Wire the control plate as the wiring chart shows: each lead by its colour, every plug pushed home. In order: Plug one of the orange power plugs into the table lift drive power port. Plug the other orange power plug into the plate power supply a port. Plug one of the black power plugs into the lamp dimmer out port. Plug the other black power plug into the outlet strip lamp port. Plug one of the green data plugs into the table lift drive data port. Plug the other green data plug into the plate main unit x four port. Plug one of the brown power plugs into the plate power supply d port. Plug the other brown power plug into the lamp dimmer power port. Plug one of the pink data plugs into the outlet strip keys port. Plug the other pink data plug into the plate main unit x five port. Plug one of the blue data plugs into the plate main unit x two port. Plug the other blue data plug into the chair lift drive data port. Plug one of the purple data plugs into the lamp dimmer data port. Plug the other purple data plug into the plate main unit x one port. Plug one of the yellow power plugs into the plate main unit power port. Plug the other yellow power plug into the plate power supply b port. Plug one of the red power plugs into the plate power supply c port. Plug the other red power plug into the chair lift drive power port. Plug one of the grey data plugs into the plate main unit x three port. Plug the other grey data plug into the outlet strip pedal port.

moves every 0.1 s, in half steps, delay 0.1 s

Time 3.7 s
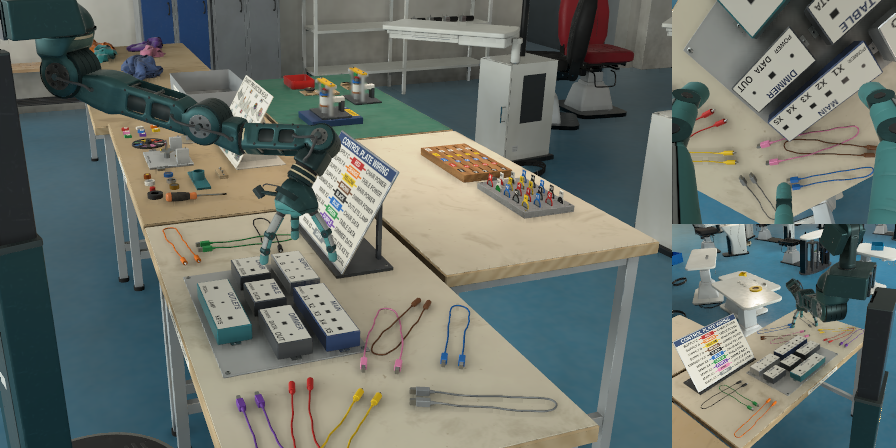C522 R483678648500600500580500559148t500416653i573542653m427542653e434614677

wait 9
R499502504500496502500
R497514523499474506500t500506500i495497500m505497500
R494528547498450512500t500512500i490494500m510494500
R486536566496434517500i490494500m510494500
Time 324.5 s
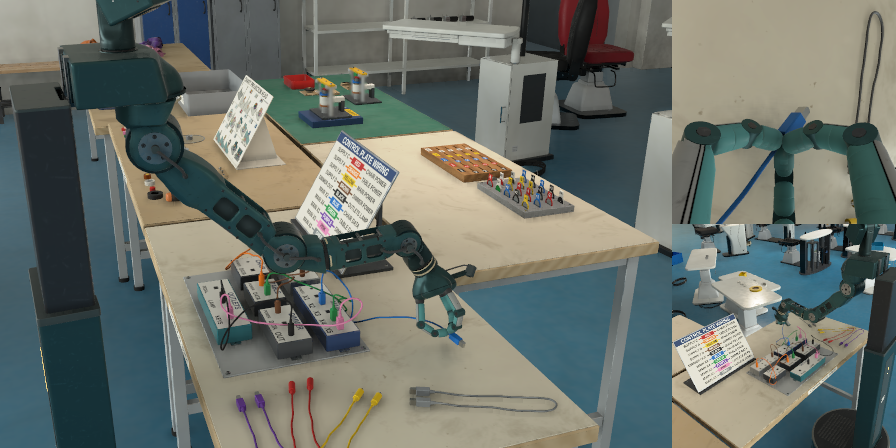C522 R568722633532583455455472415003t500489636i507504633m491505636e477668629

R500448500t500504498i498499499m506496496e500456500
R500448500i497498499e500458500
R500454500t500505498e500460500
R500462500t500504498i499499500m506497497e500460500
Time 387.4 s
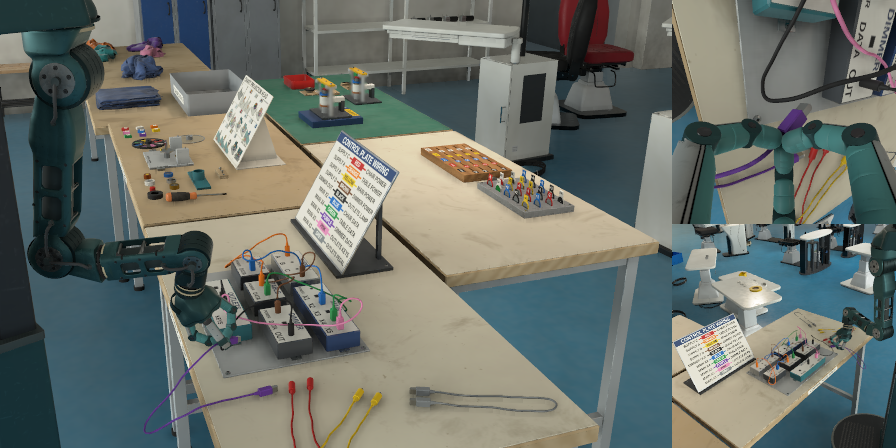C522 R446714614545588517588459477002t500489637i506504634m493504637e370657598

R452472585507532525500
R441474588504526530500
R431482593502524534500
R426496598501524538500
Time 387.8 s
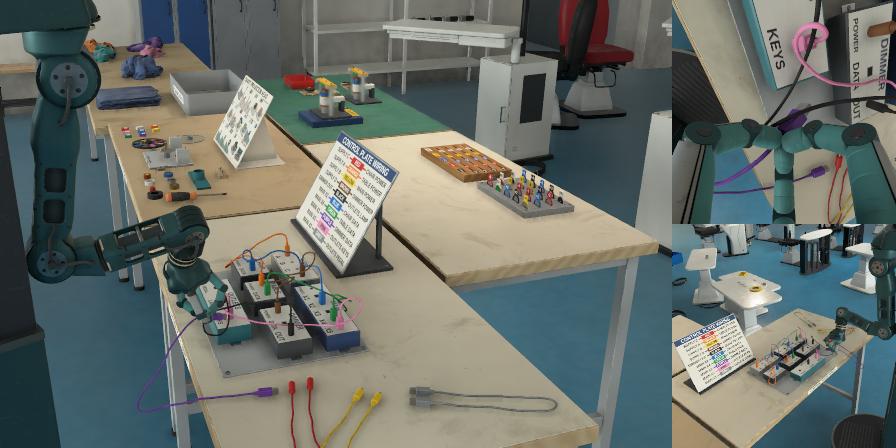C522 R435709631532594510586475455002t500489637i506504634m493504637e371657592

R435514593497524539500
R454532582492524535500
R476542564491520527500
R491542543494514517500
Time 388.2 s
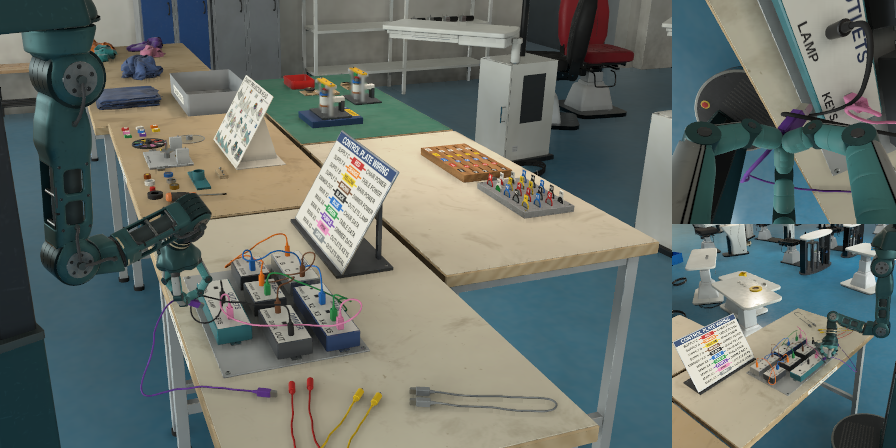C522 R420711650508600504581495441002t500489637i506504634m493504637e381658593

R501536524497510508500
R505530511
R510518503t500506495i496498497m510494493
R515500504
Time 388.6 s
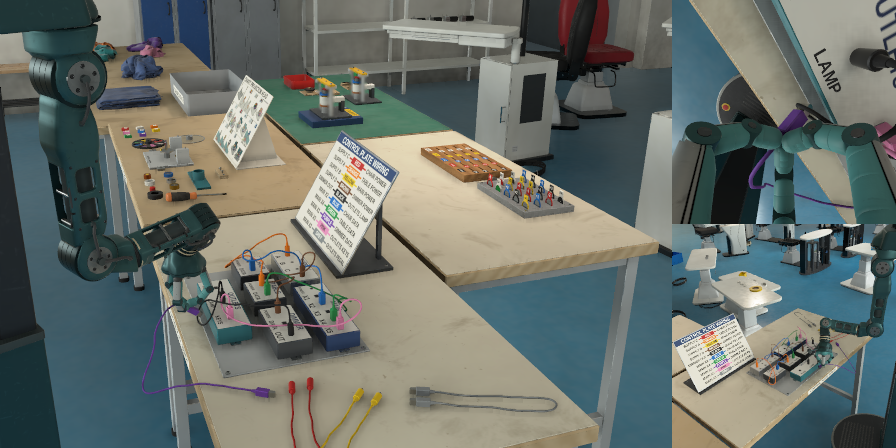C522 R419719656500600499576499435002t500489637i506504634m493504637e386658598

R519486506
R521480507
R521480507
R525482509t500507495i495497496
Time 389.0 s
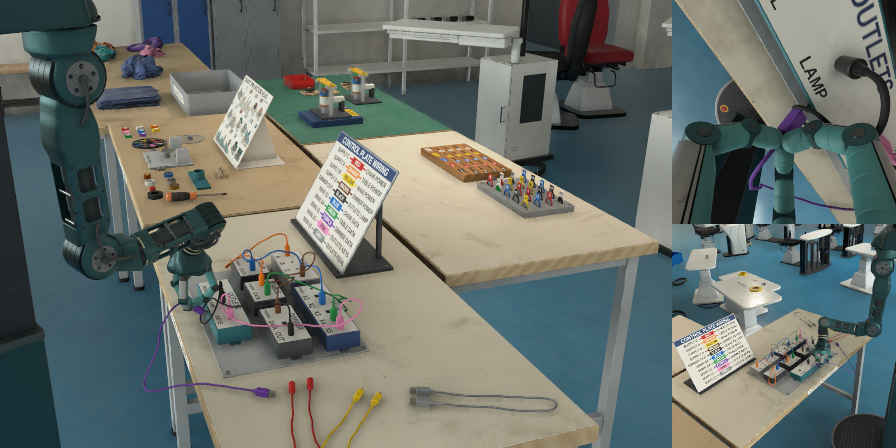C522 R423718657500600500576500435002t500489637i507504634m493504638e388658600

R528486511t500506496i496498497
R530490510t500507495i495497496m511494492
R528494511t500506496i496498497m510494493
R521498507t500504498i498499499m507496495
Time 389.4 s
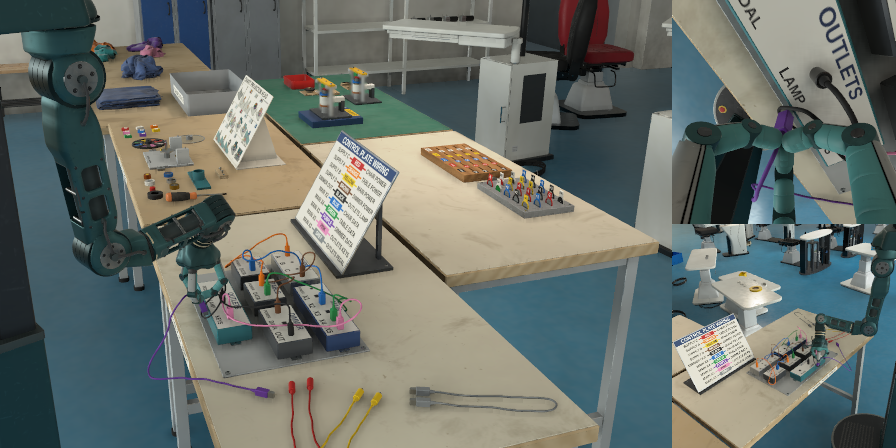C522 R428714659500600500576500435001t500489637i506504635m493504638e392658603

R515496504t500505497i498499498m508495494
R506490501t500506496i496498497m509495493
R500482500t500505497i498499498m508495494
R498474500i497498498
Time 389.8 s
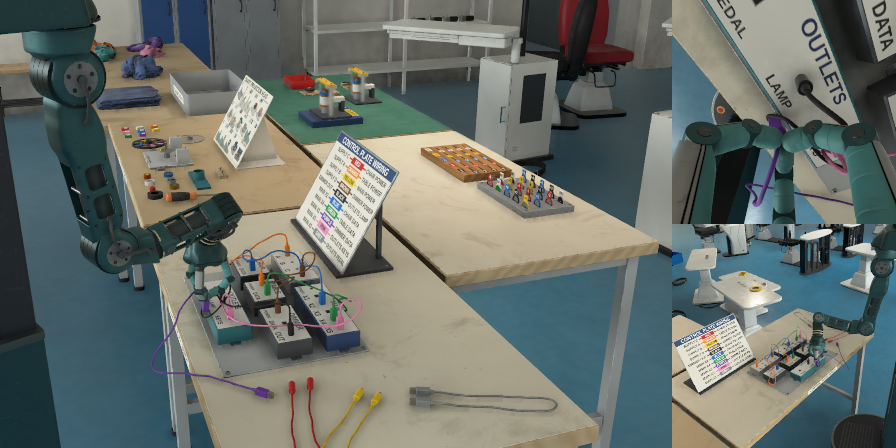C522 R431713660500600500576500435002t500489637i507504635m492504638e394658605

R498478500i498499498
R500488500
hold
hold
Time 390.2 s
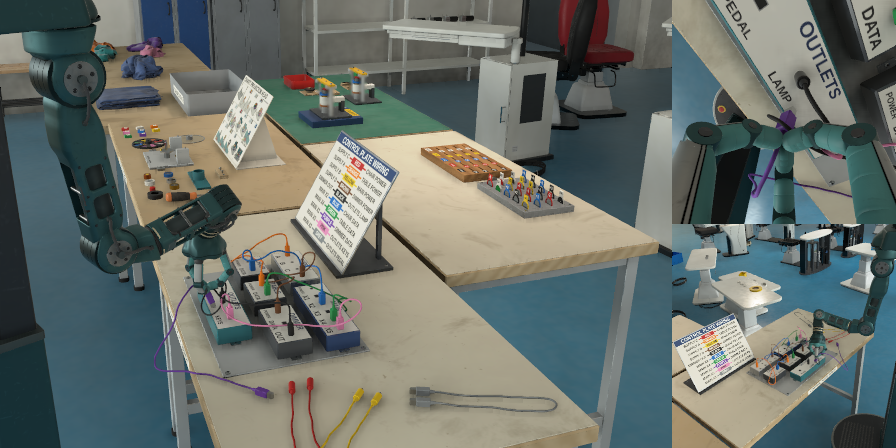C522 R431709660501600500576500435001t500489637i507504635m493504638e394658605

hold
hold
hold
R500474488501524506500i497498498
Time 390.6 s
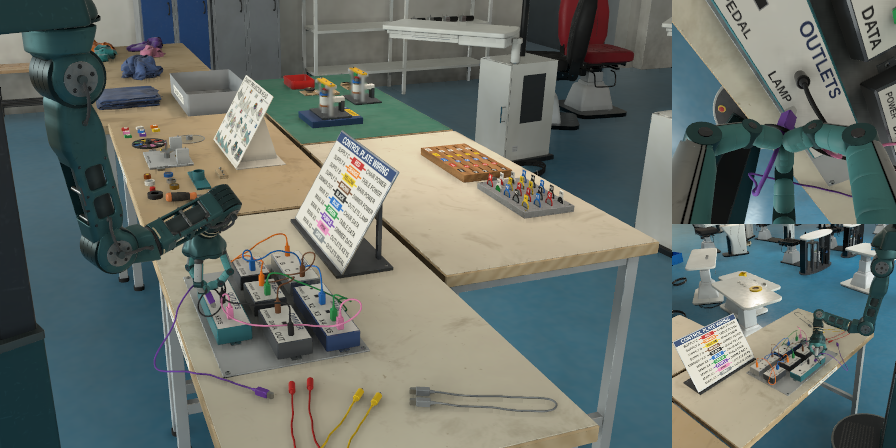C522 R431709660500600500576500435001t500489637i507504635m493504638e394658605

R505446473502550512500
R516434464504568516500
R529436462504576516500t500506496i496497497m510494493
R550450465504578514500t500507495i494497495m511494491
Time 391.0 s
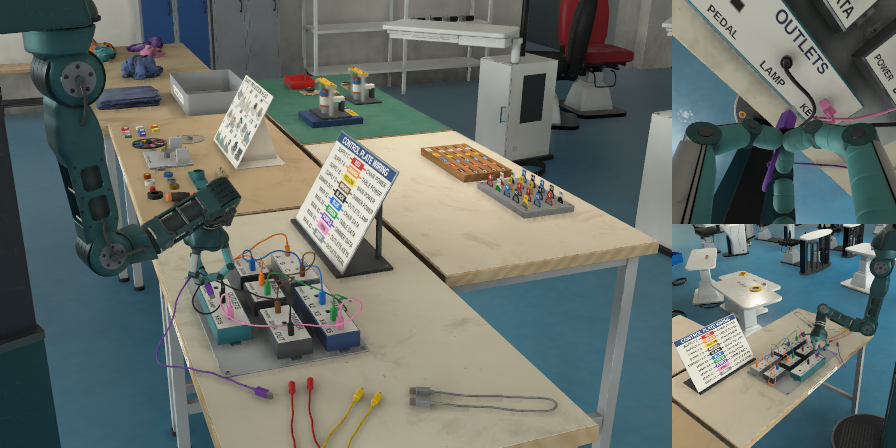C522 R432700655494600502553505416001t500489637i507504635m493504638e392658602

R567466471504578514500t500508495i493496495m512493491
R584486475504578514500t500509494i492495494m513492489
R592504478502578512500t500510493i491495492m514492488
R596520482502576512500i490495492m515491488
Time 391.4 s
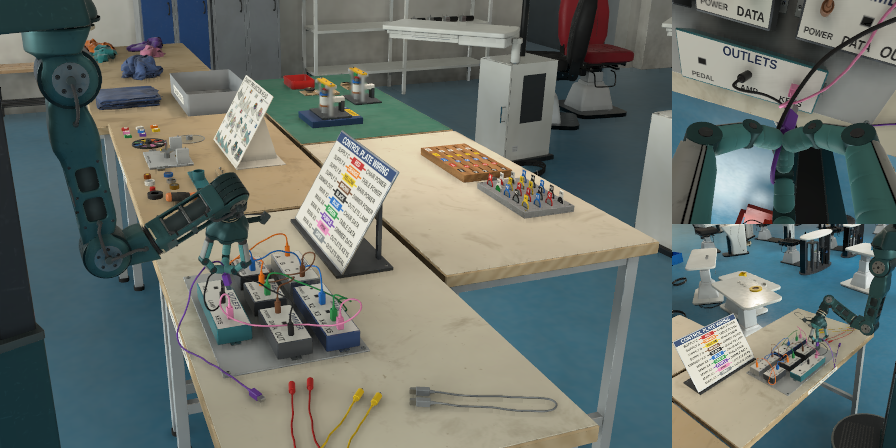C522 R445692649487598512498511401001t500490637i506504635m493504638e394658602

R595532484503576512500
R588542491505572511500
R576546498507564509500t500510493
R551542504505544505500
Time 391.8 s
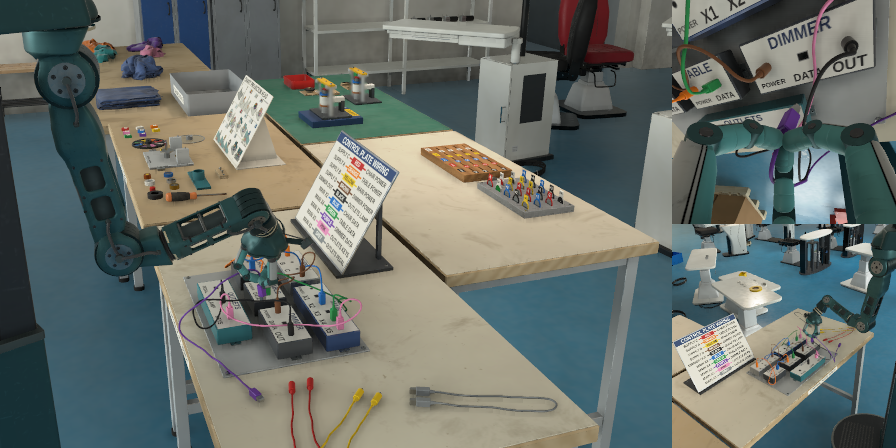C522 R464698646486597522446511417000t500490637i506504635m493504638e400657602

R529534504504526501500
R511530505502512500500
R502528502t500509494i492495493m513492489
R502522498t500506496i495497496m510494493
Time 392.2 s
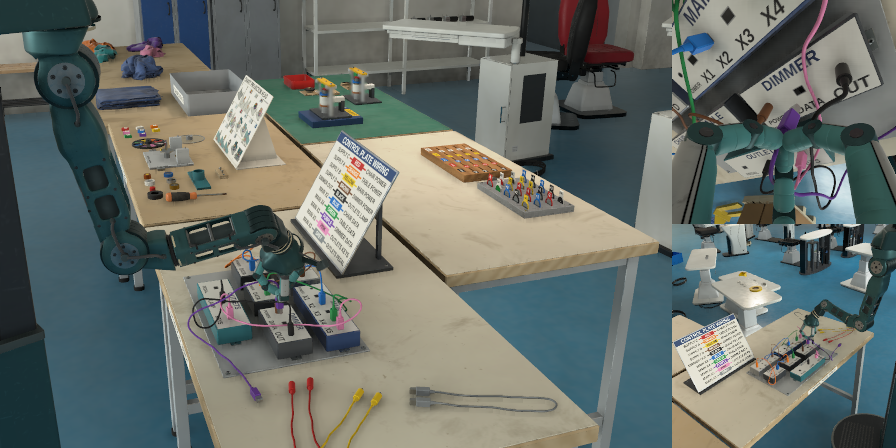C522 R472706647488595528428511432000t500490637i506504635m493504638e402657603

R507516493t500505497i497498497m509495494
R513508490
R515502488
Ri496498497
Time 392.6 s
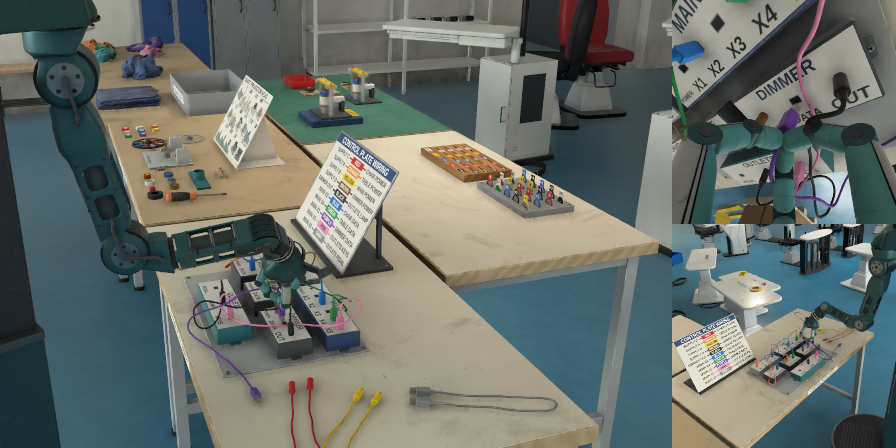C522 R474709646489595528428512432001t500490637i507504636m493504638e403657603

hold
R500500500
hold
hold
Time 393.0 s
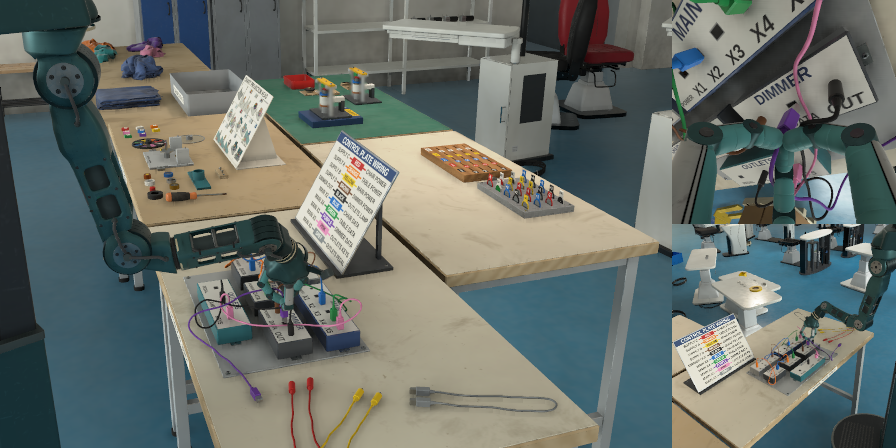C522 R475709645489595528428512432001t500490637i507504636m493504638e404657602

R499500496 B501500501
R497500494 B502500503
R495500491500502500500 B504500506
R493500489 B506500509
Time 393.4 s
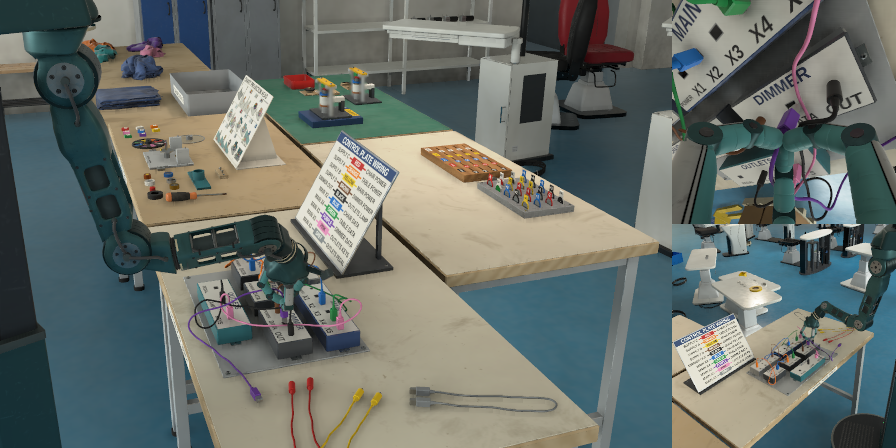C522 R475709645489595528428512432001t500490637i507504636m493504638e404657603

R492500487 B508500511
R492502483500502500500 B509500514
R491502477 B510500516
R490500471500504500500 B512500517
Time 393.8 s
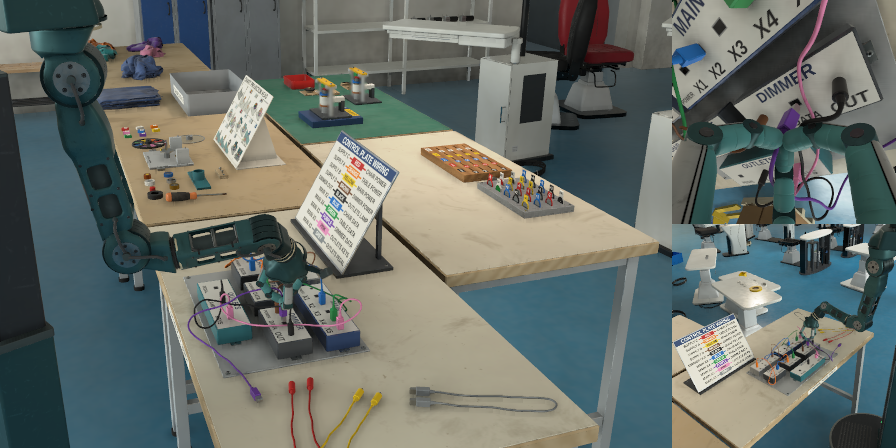C522 R474709646489595528429512431000t500490637i507504636m493504638e403657604

R490500467500504502500 B513500518
R489500463500506502500 B514500521
R489500461498506500500 B515501523
R489500459498506500500 B516501524
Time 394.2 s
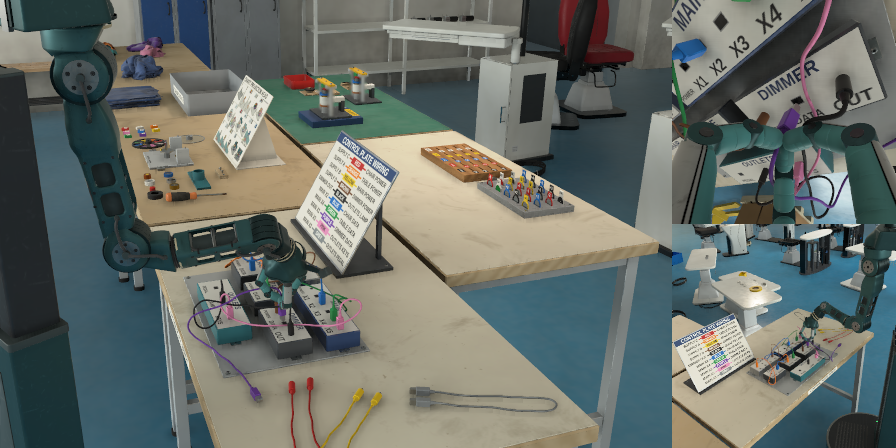C522 R473709647488595528429512431000t500490637i507504636m493504638e403658607

R490500455500506500500 B516501524
R490502453500506500500 B517501524
R491502449500508500500 B517501525
R491500449500508500500 B518501525
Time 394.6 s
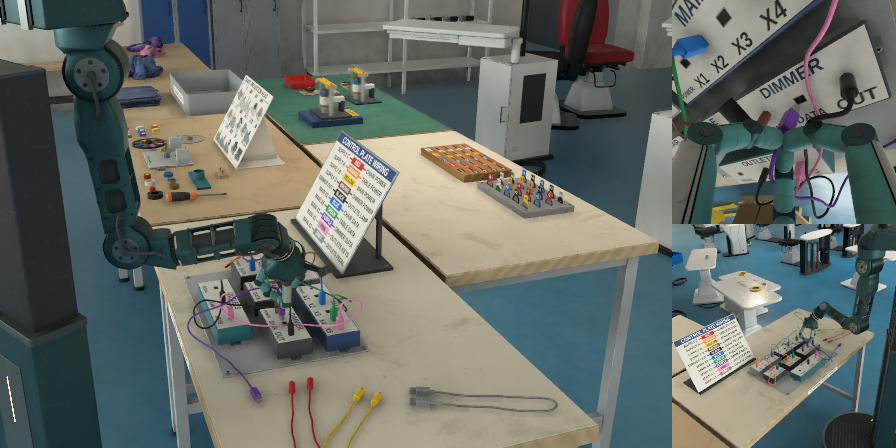C522 R473709648488595528430512429001t500490637i507504636m493504638e402658612

R492500451498508500500 B517501524
R492500451498508500500 B517501523
R492500451500508500500t500506496m509495493 B516501523
R494500450500508500500 B516501522
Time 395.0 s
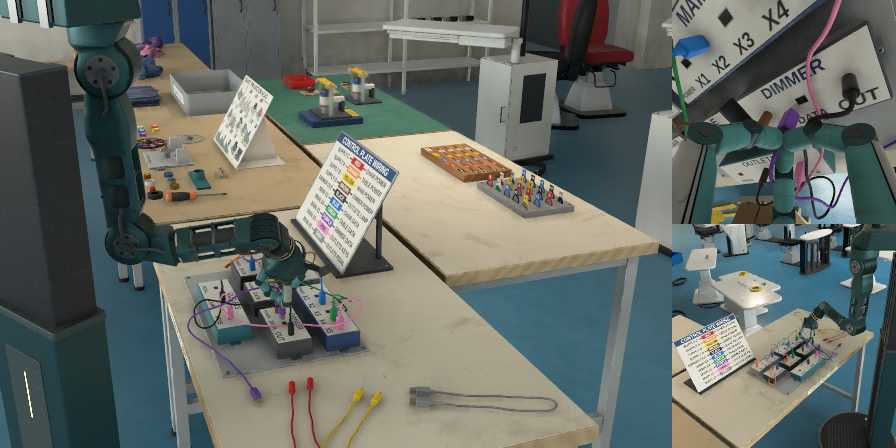C522 R473709648488595528430512429001t500490637i507504636m493504638e402658618

R494500452498508500500 B515501520
R494500454498508500500 B514501518
R496500456500508500500 B513501516
R497500460500506500500 B512501514
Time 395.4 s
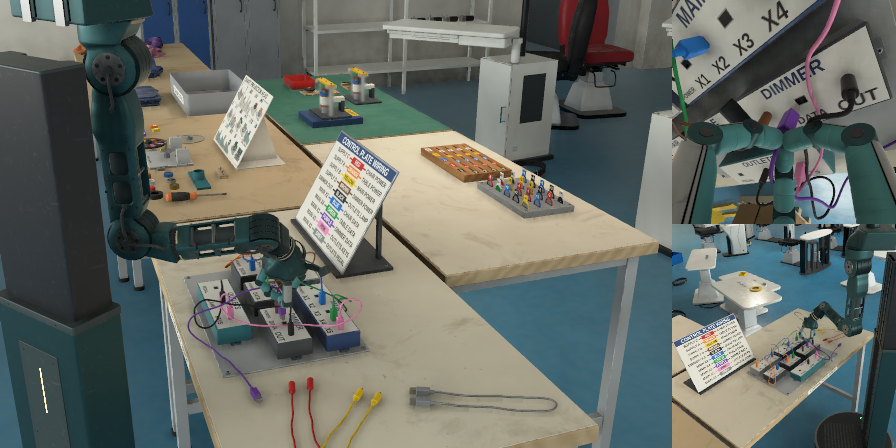C522 R473709648488595528430512430001t500490637i507504636m493504638e402658623

R497500464500506502500 B510501512
R498500468500506500500 B509501510
R498500472498506500500 B507501508
R499500478498504500500 B506501506
